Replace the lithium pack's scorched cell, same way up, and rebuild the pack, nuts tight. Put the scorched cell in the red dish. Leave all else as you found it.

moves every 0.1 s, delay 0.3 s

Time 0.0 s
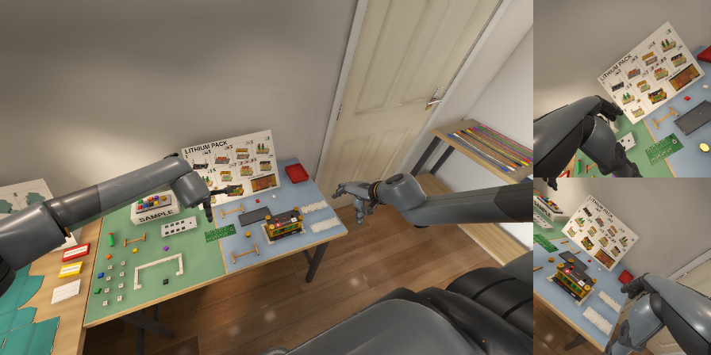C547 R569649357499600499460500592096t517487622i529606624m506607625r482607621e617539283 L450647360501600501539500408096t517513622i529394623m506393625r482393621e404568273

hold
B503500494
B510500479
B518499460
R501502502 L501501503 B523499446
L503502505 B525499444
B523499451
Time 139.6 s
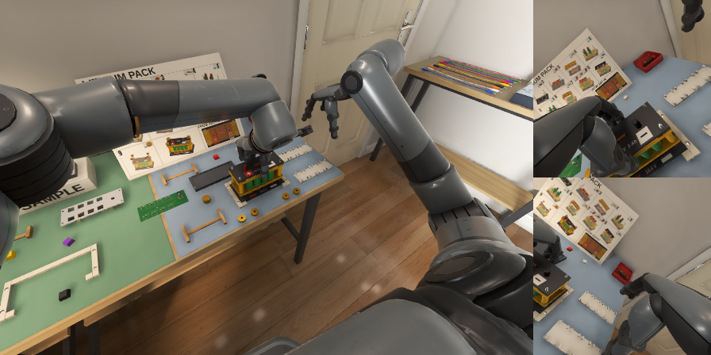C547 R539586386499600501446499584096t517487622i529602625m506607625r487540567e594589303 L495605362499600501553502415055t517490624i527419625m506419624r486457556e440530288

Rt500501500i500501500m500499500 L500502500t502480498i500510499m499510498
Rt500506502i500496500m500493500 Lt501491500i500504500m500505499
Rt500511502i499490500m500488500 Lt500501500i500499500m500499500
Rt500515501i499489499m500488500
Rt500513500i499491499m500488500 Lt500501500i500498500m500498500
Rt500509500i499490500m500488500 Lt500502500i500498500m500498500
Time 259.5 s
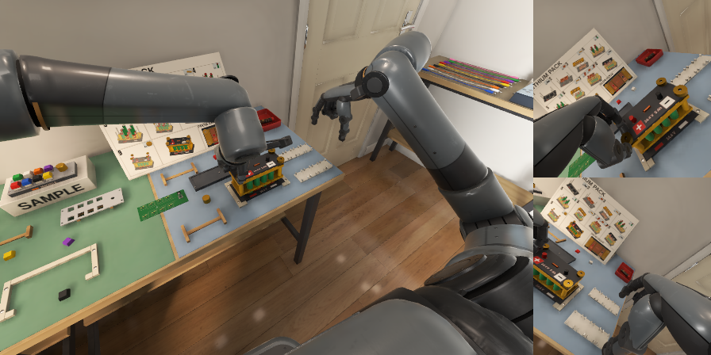C547 R542580374499600501446499584053t517499624i528593626m506544575r487540567e603584297 L484600348500600501544501410005t516469623i525439624m506456570r487460561e424518281

L499500500500503500500t504479493i498521491m500500497
L499500500500508500500
L499500500500513499500t505478493i498521491m500499498r500499499
L500500500500517499500
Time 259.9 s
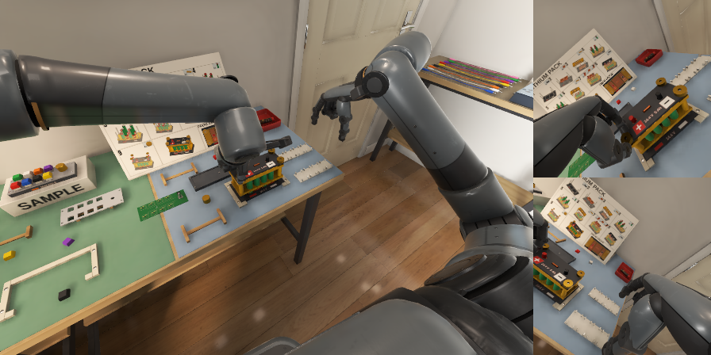C547 R542580374499600501446499584053t517499624i528593626m506544575r487540567e603584297 L484600348500600501544501410005t515469623i525439624m506456566r487459558e424518281

L500500500500522500500r500499499
L500500500500526500500
L500500501500528500500
L500500501500527500500
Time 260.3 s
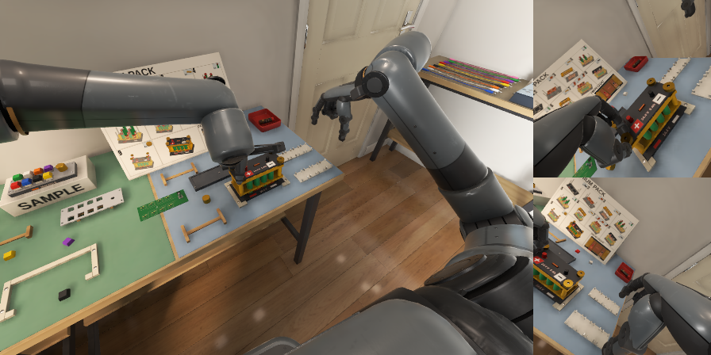C547 R542580374499600501446499584053t517499624i528593626m506544575r487540567e603584297 L484600349500600501523501403005t516469623i525439624m506455564r487458557e420519279

L500500500500525500500
L500500500500521499500
L500500500500513499500
hold
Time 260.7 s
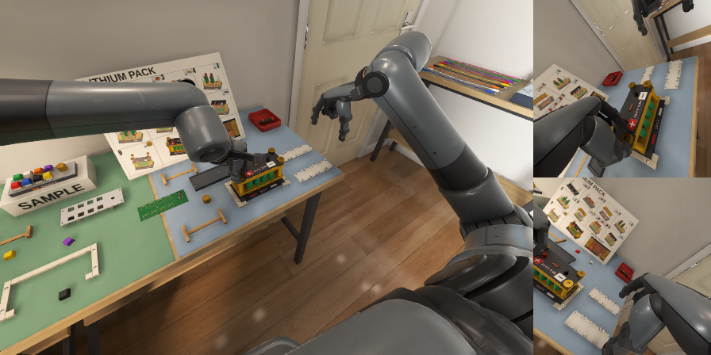C547 R542580374499600501446499584053t517499624i528593626m506544575r487540567e603584297 L484600349500600501483501401005t516469623i525439624m506455563r486458556e411522276

hold
hold
L500500500499497500500t503489497i499511496
L500500500499493500500t501500500i500501500
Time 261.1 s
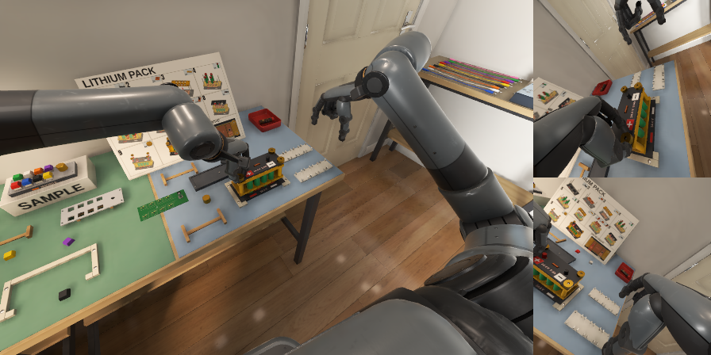C547 R542580374499600501446499584053t517499624i528593626m506544575r487540567e603584297 L484600349501600501468501405005t516469623i525439624m506455563r486458556e407526274

L500500499500487501500t500501500i500499500
L500500499500480501500t500501500i500498500
L499500499500470500500t500502500i500498500e523483507
L499500499500462500500t500502500i500498500
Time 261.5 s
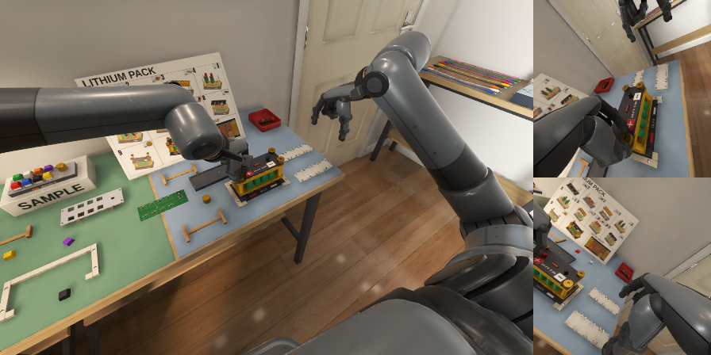C547 R542580374499600501446499584053t517499624i528593626m506544575r487540567e603584297 L484600349501600500475501403007t515470623i525438625m506455563r486458556e408525275

L500500499501457501500t501506500i500495500m500501504r500501504
L501499499501456501500t502504500i501494500m500500506r500502506
L501499499500457500500m500500506r500502508
L500500499500458500500i500499500m500500506
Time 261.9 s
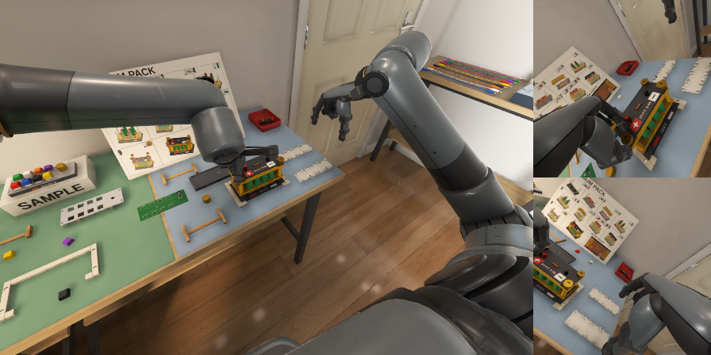C547 R542580374499600501446499584053t517499624i528593626m506544575r487540567e603584297 L484600349501600500522500403011t515472623i525435625m506455564r486458556e417519278

L501500499500465500500m500500505r500500504
L501500499500475500500m500501504
L500500499500487500500r500500502
hold
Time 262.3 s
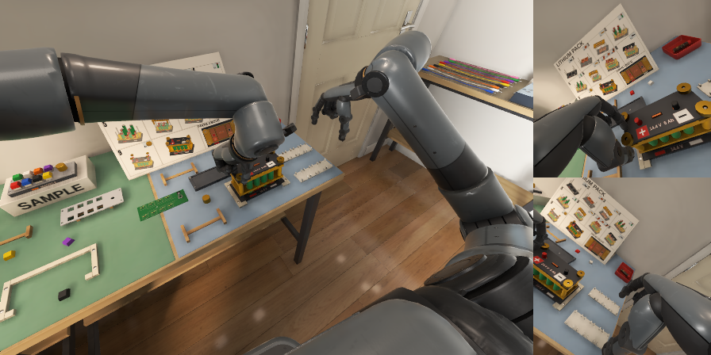C547 R542580374499600501446499584053t517499624i528593626m506544575r487540567e603584297 L484600348501600501576500435016t517476623i526430625m506456571r487460564e432519284

Lm500500501
hold
hold
Lt500498500i500502500
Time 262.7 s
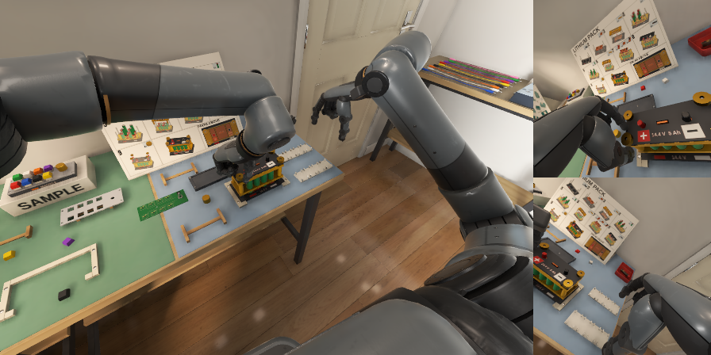C547 R542580374499600501446499584053t517499624i528593626m506544575r487540567e603584297 L484600348500600501586500449016t517476623i526431625m506457574r487460567e437521285

Lt500496500i500504500
Lt500496500i500504500
Lt500496500i500504500
Lt500496500i500505500
L500500500500501500500t500501500
L500500500500504500500i500505500
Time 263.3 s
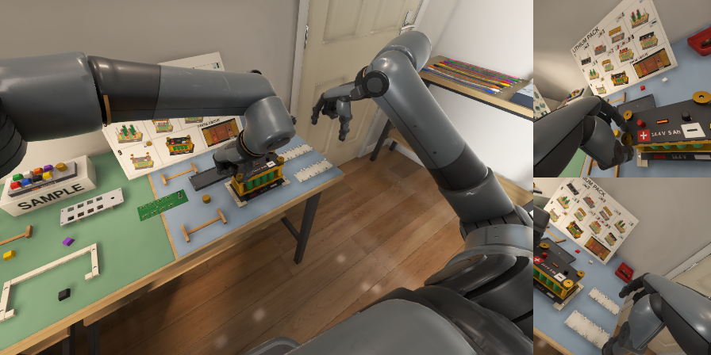C547 R542580374499600501446499584053t517499624i528593626m506544575r487540567e603584297 L484600348500600501586500448011t517473623i525434625m506456575r487460567e437521285

L500500500500508500500t500495499i499504499
L500500500500513500500t501486496i499512495m500500497r500500497
L500500500500519500500t502478493i498520491
L500499500500525500500t502477492i498521490m500500497r500500497
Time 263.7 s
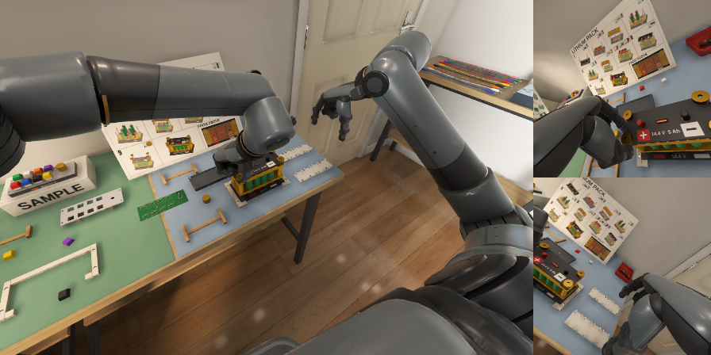C547 R542580374499600501446499584053t517499624i528593626m506544575r487540567e603584297 L484600348500600501584500446009t517473624i525438625m506456575r487460567e437521285

L499499500500529500500t504478493i498521491m500500497r500500497
L499499500500531500500m500500497r500500497
L499499500500532500500m500500497r500500497
L499499500500531500500t506479493m500500497r500500497
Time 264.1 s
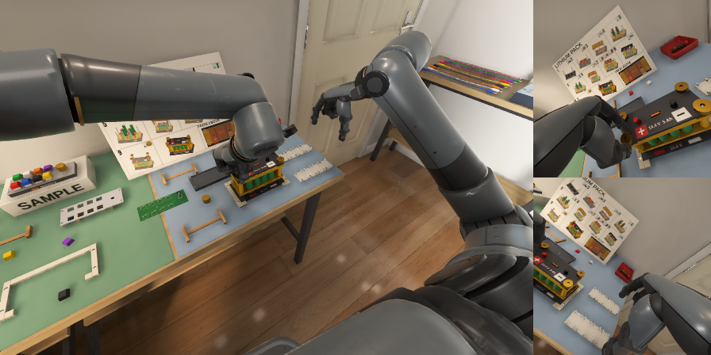C547 R542580374499600501446499584053t517499624i528593626m506544575r487540567e603584296 L484600348500600501566501425005t515469623i525440624m506456572r487460564e430519283

L499500501500531500500
L500500501500532500500m500500497r500499497
L500500500500531500500
L500500500499528499500t506479493m500500497
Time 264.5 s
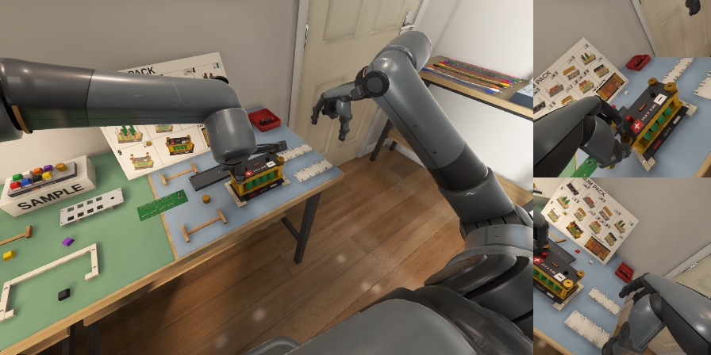C547 R542580374499600501446499584053t517499624i528593626m506544575r487540567e603584297 L484600349500600501525501403004t514468623i525439624m506456568r487460560e419519279

L500500501499524499500m500499498r500499499
L500500500500514499500
hold
L500500500
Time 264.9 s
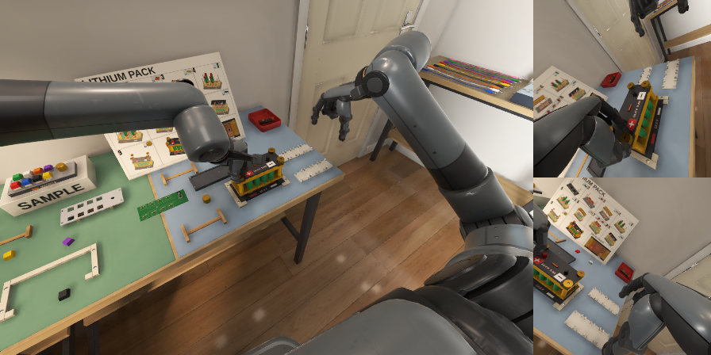C547 R542580374499600501446499584053t517499624i528593626m506544575r487540567e603584297 L484600349500600501480501402004t515468623i525439624m506456565r487459557e410523275

L500500500500500500500
hold
Lt506481494i498519492m500500499r500499500
L500500500500498500500t503491498i499509497e502495500
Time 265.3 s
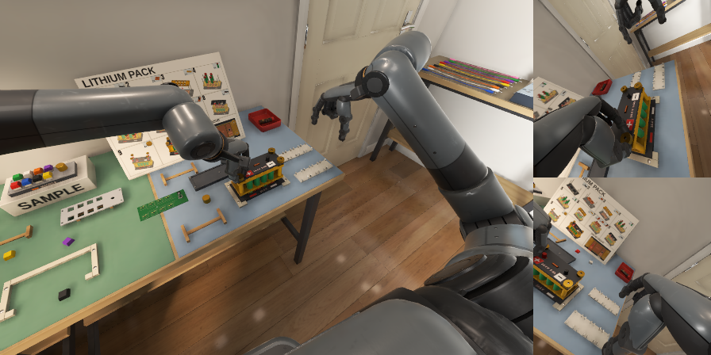C547 R542580374499600501446499584053t517499624i528593626m506544575r487540567e603584297 L484600349501600501468501405005t515469623i525439624m506455564r487458557e407526274

L499500500500495500500t500501500i500499500m500500501r500501500
L499500499500489500500t500501500m500500501r500501500
L500500499500483500500t500501500i500498500
L500500499500473500500t500502500i500499500
L499500499500464501500t500504500i500497500
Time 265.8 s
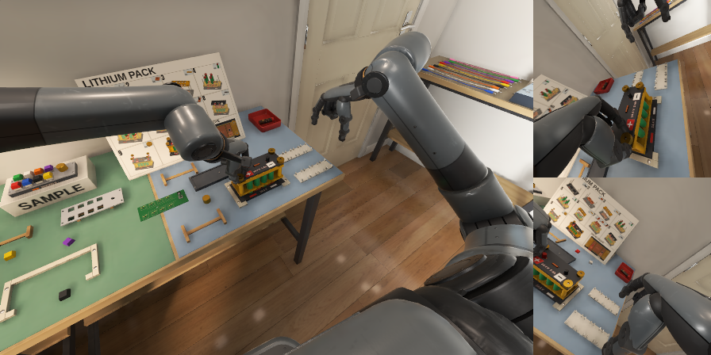C547 R542581374499600501446499584053t517499624i528593626m506544575r487540567e603584297 L484600349501600501473501404007t515470623i525438625m506455564r487458557e408525275

L499499499500458501500t502506500i501494500m500501505r500501504
L500499499500456500500t502504500i501494500m500500506r500502506
L501499499500456500500m500500506r500502506
L501500499500457501500i500499500m500500506r500500506
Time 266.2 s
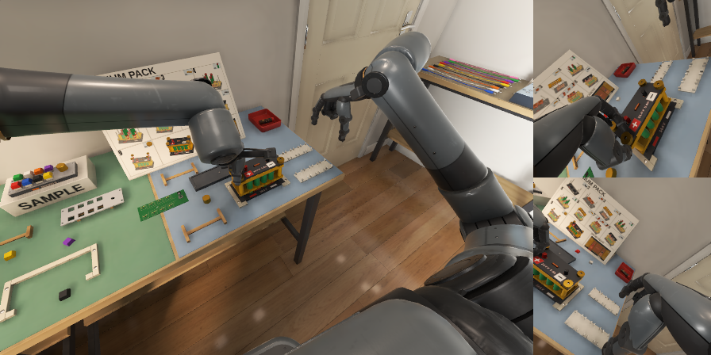C547 R542581374499600501446499584053t517499624i528593626m506544575r487540567e603584297 L484600349501600501517501402011t514473623i525435625m506455564r487458557e416520277

L501500499500463501500i500501500
L501499499500472500500m500500503
L500499499500483500500r500500501
L500500499500493500500m500500501r500500501
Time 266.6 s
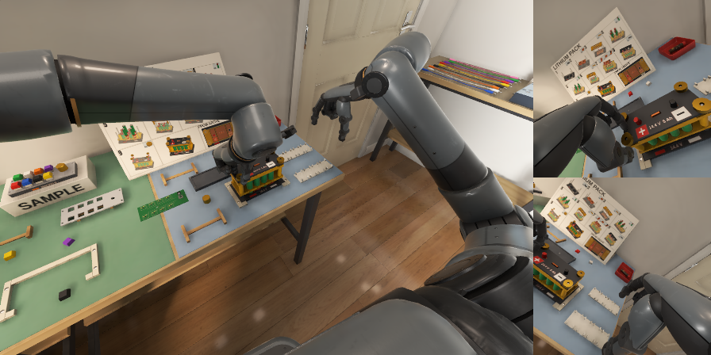C547 R542581374499600501446499584053t517499624i528593626m506544575r487540567e603584297 L484600348500600501573501432016t516476623i526430625m506456573r487460565e431520283

hold
hold
hold
L500500500500501500500t501496500i500504500
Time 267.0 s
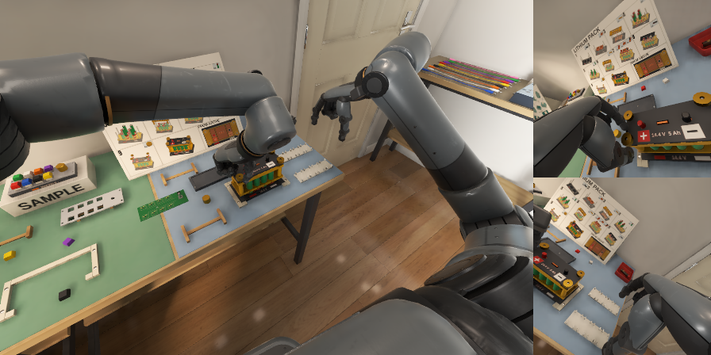C547 R542580374499600501446499584053t517499624i528593626m506544575r487540567e603584297 L484600348500600501586501449016t516476623i525431625m506456575r487460566e437522286

hold
Li500504500
Lt500497500i500504500
L500500500500501500500t500497500i500504500
L500500500500504500500i500504500
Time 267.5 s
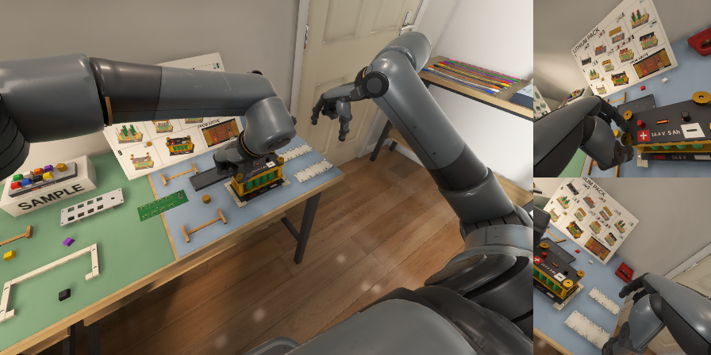C547 R542581374499600501446499584053t517499624i528593626m506544575r487540567e603584297 L484600348500600501586501449011t517473623i525435625m506456575r487460567e437522286

L500500500500508500500i500503499
L500500500500513500500t501489497i499511496m500500498r500500498
L499500500499519500500t502481494i499519492m500500497r500500497
L499500500500525500500t502478492i498521491
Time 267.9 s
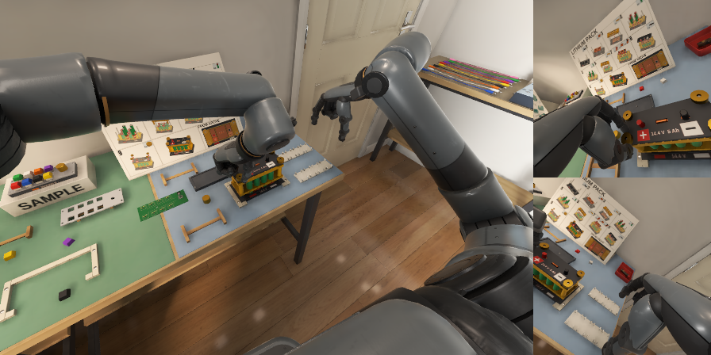C547 R542581374499600501446499584053t517499624i528593626m506544575r487540567e603584297 L484600348500600501583501445008t517472623i525437625m506456575r487460567e437522285

L499500500500529500500i498521491m500500497r500500497e477492490
L499500500500531500500t504479493m500500497r500500497
L499499500500532500500m500500497
L499500501500532499500t506480493m500500497r500500497
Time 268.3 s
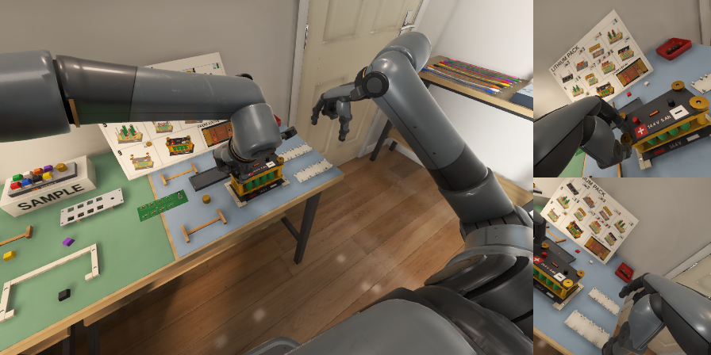C547 R542581374499600501446499584053t517499624i528593626m506544575r487540567e603584296 L484600348500600501562501422005t515469622i525439624m506456572r487460564e430520283

L499500501500532499500
L499500500500532500500m500500497r500500497
L500500501499531500500
L500500501499528500500m500500497r500499498
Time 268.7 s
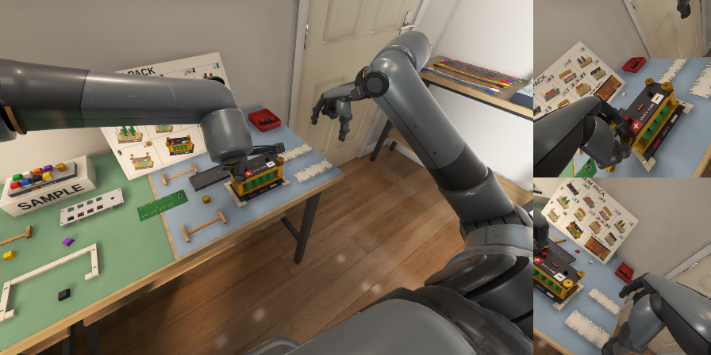C547 R542580374499600501446499584053t517499624i528593626m506544575r487540567e603584297 L484600349500600501519501402005t514469623i525439624m506456568r487459560e420519279

L499500500500523499500
L499500500500514499500
Lt506480493m500499499r500499499
hold
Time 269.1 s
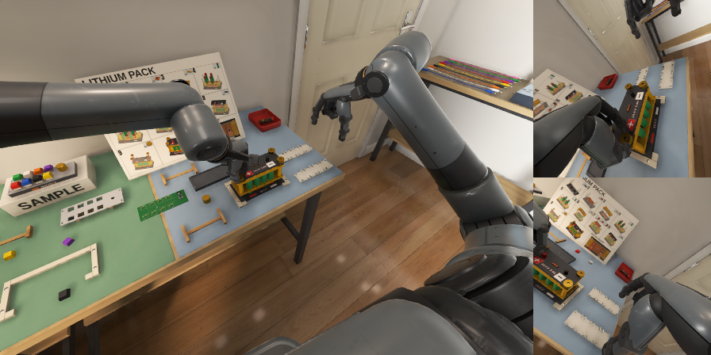C547 R542580374499600501446499584053t517499624i528593626m506544575r487540567e603584297 L484600349500600501475501403005t515469623i525439624m506456565r487459558e410523275

hold
L500500500500496500500t503489497i499511496
L500500500500493500500t499500500i500501500m500501500
L500500500500487500500t500501500i500499500r500501501
